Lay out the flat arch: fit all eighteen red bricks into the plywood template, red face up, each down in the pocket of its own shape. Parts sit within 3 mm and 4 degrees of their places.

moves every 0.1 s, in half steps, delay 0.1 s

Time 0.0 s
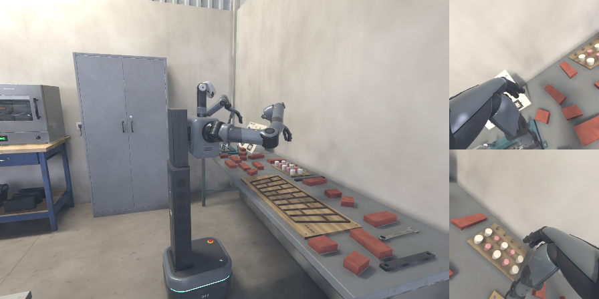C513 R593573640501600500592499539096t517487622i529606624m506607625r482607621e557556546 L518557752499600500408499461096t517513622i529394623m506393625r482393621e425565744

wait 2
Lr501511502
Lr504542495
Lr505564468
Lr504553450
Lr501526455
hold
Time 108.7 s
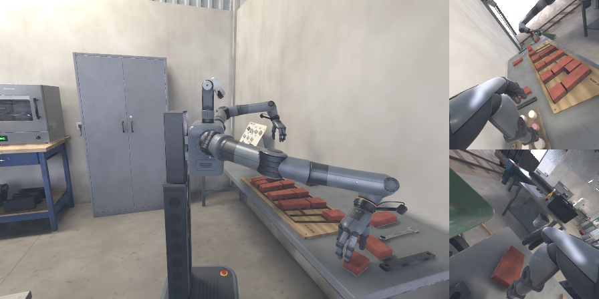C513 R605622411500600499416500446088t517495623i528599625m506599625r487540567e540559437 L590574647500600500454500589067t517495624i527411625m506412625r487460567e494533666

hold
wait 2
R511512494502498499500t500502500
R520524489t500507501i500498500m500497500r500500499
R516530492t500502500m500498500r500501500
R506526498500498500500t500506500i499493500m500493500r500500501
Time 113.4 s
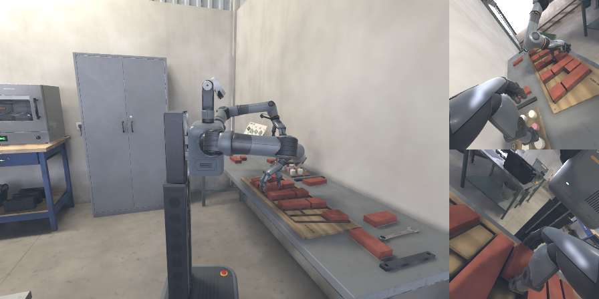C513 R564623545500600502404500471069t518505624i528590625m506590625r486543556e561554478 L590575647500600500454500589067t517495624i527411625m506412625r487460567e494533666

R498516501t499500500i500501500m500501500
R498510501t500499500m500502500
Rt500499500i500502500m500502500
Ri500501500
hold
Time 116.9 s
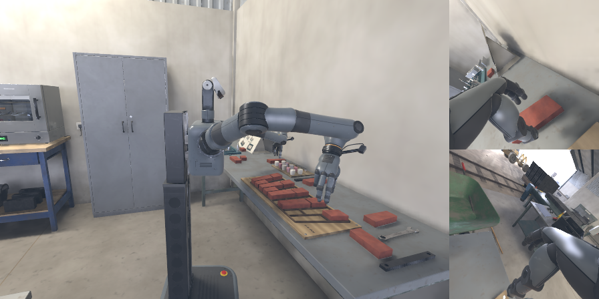C513 R589583434500600500439500421083t517497624i528596625m506597625r487540567e522521431 L607621714500600499517499401062t517493624i527414625m506414625r487460567e526558656

R501500502
hold
hold
L492520501503500501500m500501500
L484540501t500495500i500503500m500503500r500500499
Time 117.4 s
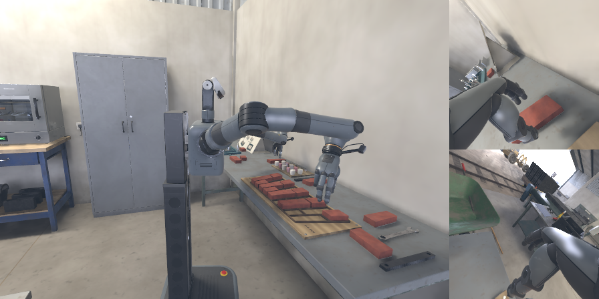C513 R589584434500600500439500421083t517497624i528596625m506597625r487540567e522521431 L607621714500600499517499401062t517493624i527414625m506414625r487460567e526558656

L487546500t500499500i500502500m500502500r500500501e492508503
L494536502t500494500i499507500m500507500r500500501
L499520498t500491500i499511500m500511500r500500501
Lt500490500m500505500
Lt500496500i500505500m500500499
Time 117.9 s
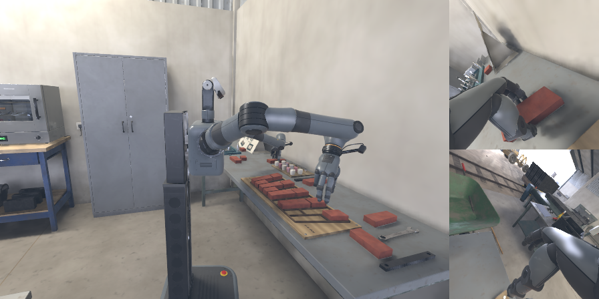C513 R589584434500600500439500421083t517497624i528596625m506597625r487540567e522521431 L605630714500600500517500401047t517485624i526422625m506422625r487460567e525560656

Lt500497499m500503499r500500499
L500494500t500488498i500507499m500509498r500500497
L500470500t501479496i499511498m500513498
L499442498t501477495i499512497m500512497r500500497
L499420479502508499500t502475495i499513498m500513497r500500497
L500416456502518499500r500500497
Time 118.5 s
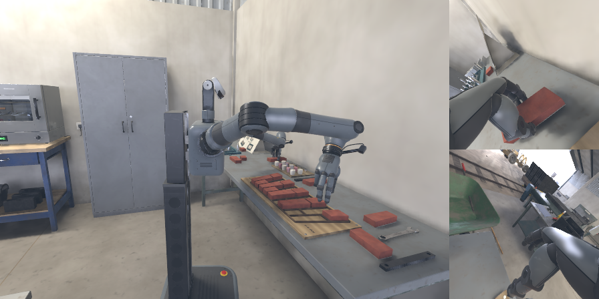C513 R589584434500600500439500421083t517497624i528596625m506597625r487540567e522521431 L605625714500600500517500401043t517484624i526424625m506424625r487460564e524558658

L501434423500530500500i499513498r500500497
L506458399498540501500r500500497
L507480384498546501500e457466517
L507490377500548500500r500499497e466472512
L505496373500548500500e475484508
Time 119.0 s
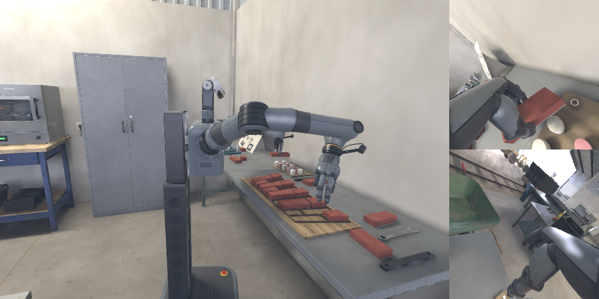C513 R589584434500600500439500421083t517497624i528596625m506597625r487540567e522521431 L606611693500600501487501401043t517484624i526425625m506424625r487460560e512547664

L507498371498550501500e483492506
L506498375498550501500r500499498e490490501
Re501498504 L507498373498550501500
L506496375498550501500
L505498373497550499500
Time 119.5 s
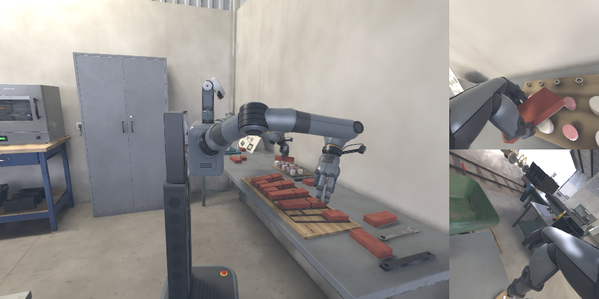C513 R589584434500600500439500421083t517497624i528596625m506597625r487540567e522520431 L608611659500600501444501417043t517484624i526425625m506424625r487458557e508544665

L504500374498550501500
L502496375500548500500
L502496375500548500500
L500498377498548501500
L498496378497550499500
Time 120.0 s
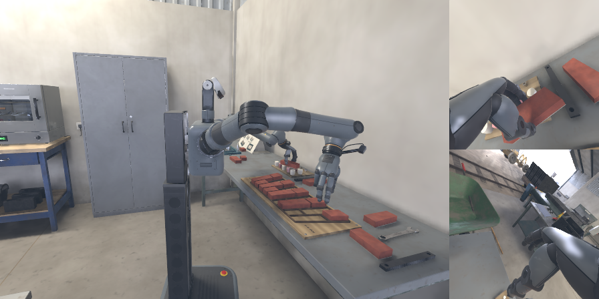C513 R589584434500600500439500421083t517497624i528596625m506597625r487540567e522520431 L609611624500600501413501451043t517484624i526425625m506424625r487458556e512546664

L495496375499550498500e538510481
L495496375500550500500e542508479
L494496377498548501500e544510474
L492498376498548501500e546514474
L489498375500550500500e551516464
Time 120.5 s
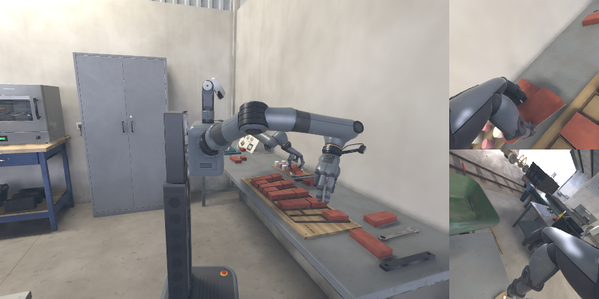C513 R589584434500600500439500421083t517497624i528596625m506597625r487540567e522520431 L608611591500600500400500495043t517484624i526425625m506424625r487458556e523549658

L490496377499550498500t503475494m500513496r500499500e552514461
Re500502500 L488498377500548500500e552510455
L486496378498548501500e555506450
L484496379497548499500e553506444
L483496377499550498500e552504436
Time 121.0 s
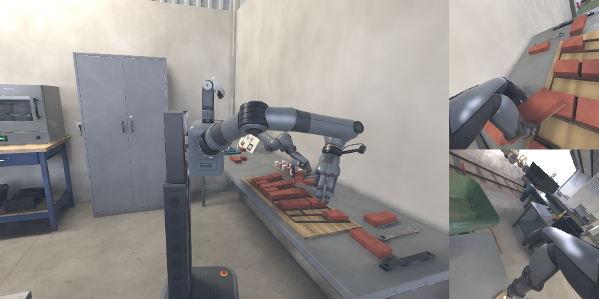C513 R589584434500600500439500421083t517497624i528596625m506597625r487540567e522520431 L605611557500600500409500541043t517484624i526425625m506424625r486457556e538553646

L482496379500550500500e551502428
L480496380498548501500e546500425
L480496378497548499500t503476495
L481496377499548498500
L481494377500548500500
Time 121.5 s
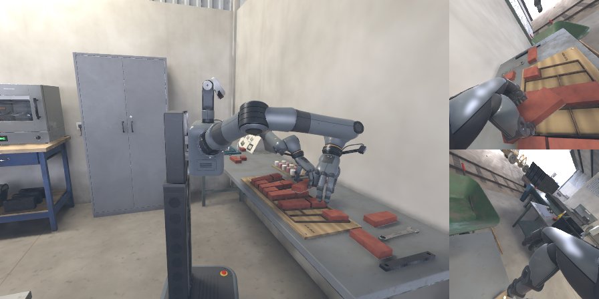C513 R589584434500600500439500421083t517497624i528596625m506597625r487540567e522520431 L600611523500600500437500578043t517484623i526425625m506424625r486457556e551554626

L480496380498548501500
L481498384497546499500
L483502388497544499500t502477496i499512498m500512497e510508387
L485510401498540501500e500510394
L489520425500530500500
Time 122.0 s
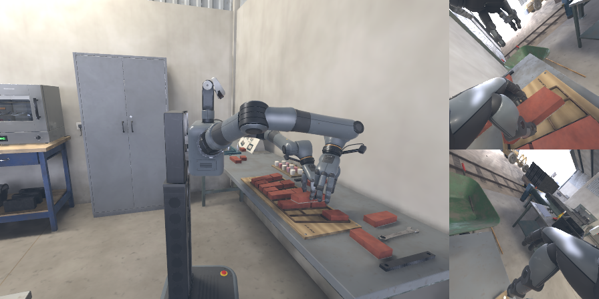C513 R589584434500600500439500421083t517497624i528596625m506597625r487540567e522520431 L595612490500600500478500597043t518484624i526425625m506424625r486457556e557555597

L491530450499520498500
L496516476497510499500
hold
hold
hold
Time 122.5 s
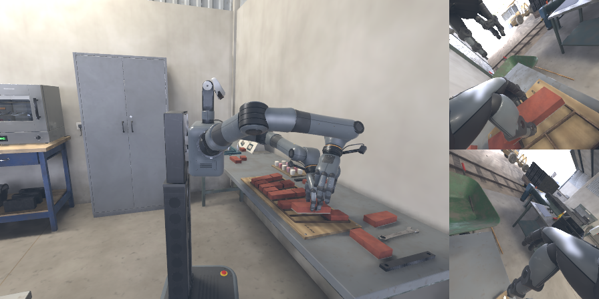C513 R589584434500600500439500421083t517497624i528596625m506597625r487540567e522520431 L593617478499600500495500600043t518484624i526425625m506425625r486457556e555559583

L499514503502500499500
L497530503502502499500t501477495
L497534503
L499526503
L498520501
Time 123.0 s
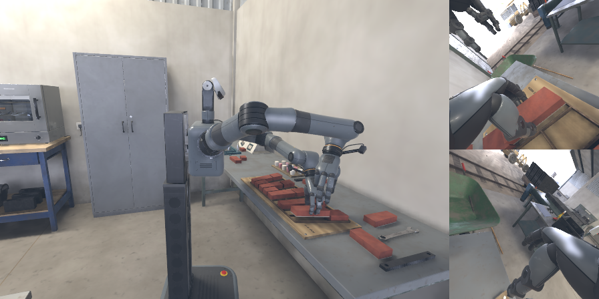C513 R589584434500600500439500421083t517497624i528596625m506597625r487540567e522520431 L593622479500600500495500600043t517484624i526425625m506425625r486457556e555562583

L498516501t501482497i499509498m500509497
L500514500t500494499i500503499m500503499
L500512500t500501500i500499500m500499500
L500506500t500501500i500499500m500499500
L501502502t500501500i500498500m500498500
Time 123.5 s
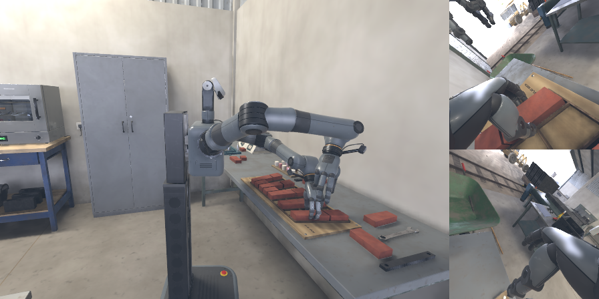C513 R589584434500600500439500421083t517497624i528596625m506597625r487540567e522520431 L593628479500600500495500600045t517486624i526424625m506424625r486457556e554565582

Lt500502500i500497500m500498500
Lt500504500i501494500m500495500r500501502
Lt500503500i500496500m500496500r500501505
Lt499500500r500501505
L498488501t500502500i500497500m500497500r500501505
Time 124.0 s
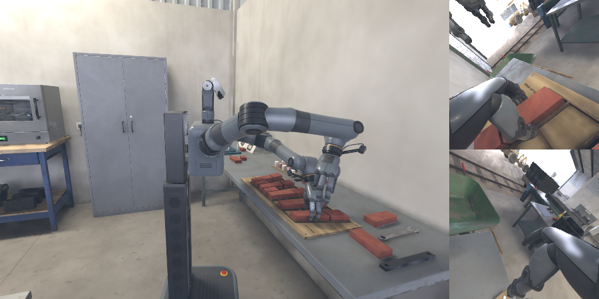C513 R589584434500600500439500421083t517497624i528596625m506597625r487540567e522520431 L593628479500600500495500600054t517490624i527418625m506419625r487458558e554565582

L498470501m500497500r500501505
L500454500t500505500i500495500m500495500r500501505e505472502
L498444501500502500500t500509500i501491500m500490500
L498440501t500514500i501486500m500486500
L498452501
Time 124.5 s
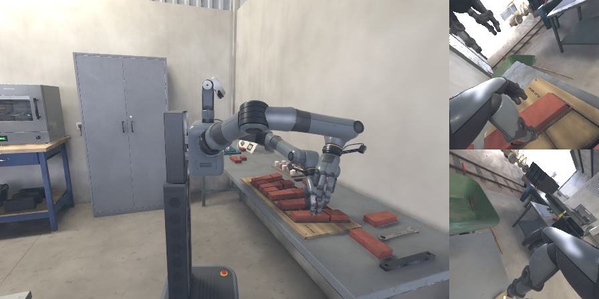C513 R589583434500600500439500421083t517497624i528596625m506597625r487540567e522520431 L593619479500600500496500600065t517494624i527413625m506413625r487459566e555560583

L500466500
hold
hold
L500500500
hold
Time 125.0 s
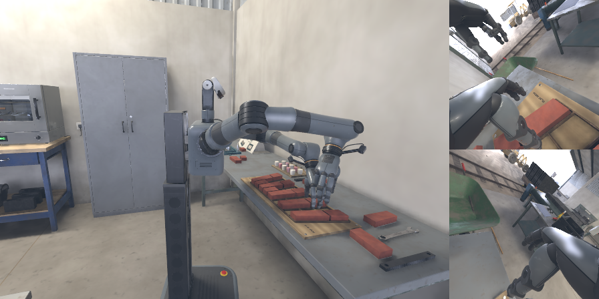C513 R589584434500600500439500421083t517497624i528596625m506597625r487540567e522520431 L593612479500600500496500600087t517506624i528402625m506402625r487459566e556557584

B498500505
B492500518
L499498503 B485499537
R498496505 B478499553
R497494510498498501500 L496496508 B475499560
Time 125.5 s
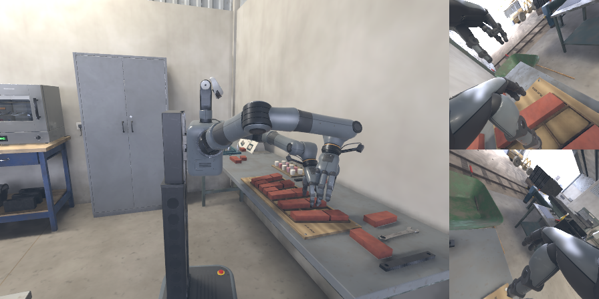C513 R592584442500600501444500417083t517497624i528596625m506597625r487540567e524520434 L593612488500600501489499599087t517506624i528402625m506402625r487459566e550557588

L498498505 B474499559
B478499552
B484499538
B492500518
R505504496 L503502497
